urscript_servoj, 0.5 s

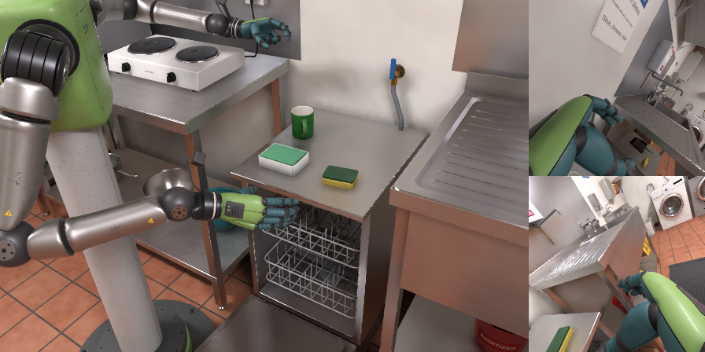R joints -25 21 6 120 17 -22 80, 471 -281 737, 68 62 -38, 68 -73 3, 96, tips 15 -12 123, 21 106 124, 4 106 125, -13 107 122, -28 104 102. L joints 42 73 -57 103 16 6 125, 599 282 914, 36 -87 -34, -93 -29 -24, 59, tips 15 -9 124, 24 -80 125, 6 -85 125, -10 -40 66, -21 -39 60. Camera 346 -1115 1361, 11 82 -56, 98 -17 -7
servoj([-0.4282, 0.3716, 0.1094, 2.0971, 0.3003, -0.3909, 1.3943]) # right
rq_move(0) # right
set_thumb([0.015, -0.012, 0.123]) # right
set_index([0.021, 0.106, 0.124]) # right
set_middle([0.004, 0.106, 0.125]) # right
set_ring([-0.013, 0.107, 0.122]) # right
set_little([-0.028, 0.104, 0.102]) # right
servoj([0.7357, 1.2809, -0.9922, 1.7909, 0.2800, 0.0993, 2.1783]) # left
rq_move(98) # left
set_thumb([0.015, -0.009, 0.124]) # left
set_index([0.024, -0.080, 0.125]) # left
set_middle([0.006, -0.085, 0.125]) # left
set_ring([-0.010, -0.040, 0.066]) # left
set_little([-0.021, -0.039, 0.060]) # left

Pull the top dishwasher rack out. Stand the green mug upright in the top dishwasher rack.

servoj([-0.3733, 0.4699, -0.1480, 1.9295, 0.2116, -0.2597, 1.2025]) # right
servoj([1.2052, 1.3315, -1.5707, 1.7571, -0.0077, 0.0035, 2.2899]) # left
rq_move(158) # left
set_thumb([0.015, -0.022, 0.124]) # left
set_index([0.024, -0.072, 0.125]) # left
set_middle([0.006, -0.072, 0.125]) # left
